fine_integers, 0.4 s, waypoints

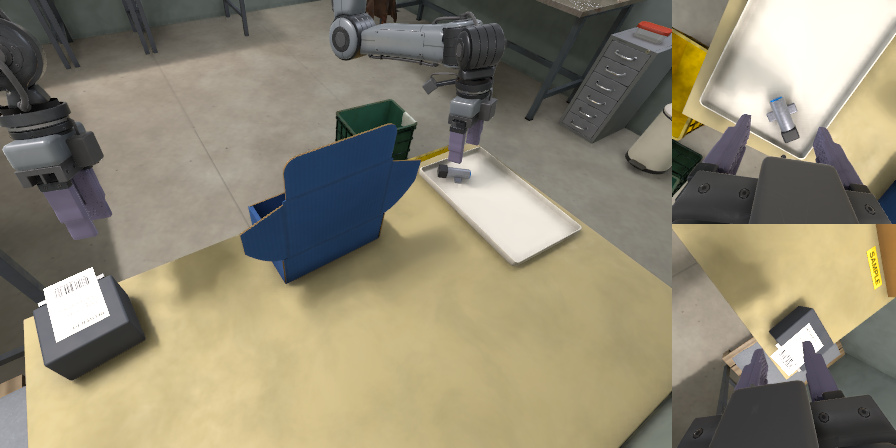R 658 -208 177, 33 8 -94, 94 2 34, 44. L 459 469 86, 16 13 -98, 65 -76 0, 78. Base. Camera 1028 58 555, -63 14 -76, 17 98 4
65791,-20750,17662,20265,21010,4313,4440,45863,46921,8631,-28714,-10516,-2998,7780,0,0,0

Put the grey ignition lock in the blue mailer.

65787,-20743,17665,20264,21010,4313,4440,45761,45655,7002,-27138,-13836,-2710,5581,-5,18,-3
